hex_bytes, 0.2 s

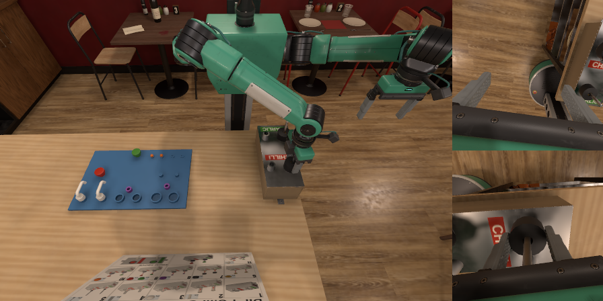R 233 623 430, 0 100 0, 13 0 -99, 53. L 468 441 483, 0 100 0, -100 0 0, 110. Base. Camera 758, -1 79 62, 100 1 0

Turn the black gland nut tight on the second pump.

7FD8048037FE7F980C9C7800800800800800800000800800800
